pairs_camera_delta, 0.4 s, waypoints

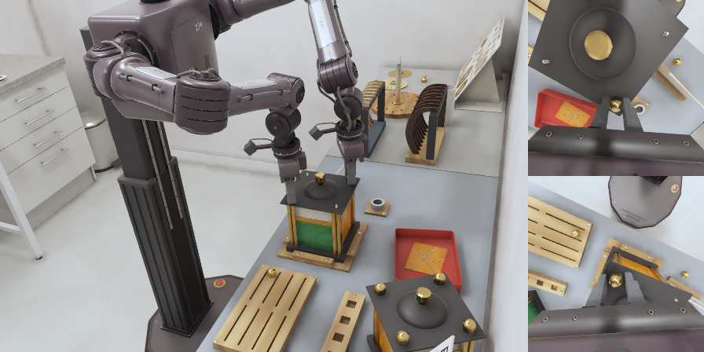R 68 47 1228, 11 84 52, -6 -52 85, 29. L 226 1 1269, 11 84 53, -6 -53 85, 21. Base. Camera 882, -11 -84 -53

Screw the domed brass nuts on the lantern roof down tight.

R: position x=+0 y=+0 z=+1 rotation rx=+0.1 ry=+0.0 rz=+0.0 grip=+7 | L: position x=+1 y=+0 z=+0 rotation rx=+0.0 ry=+0.0 rz=+0.1 grip=+15 | base forward=+0 left=+0 turn_left=+0.0
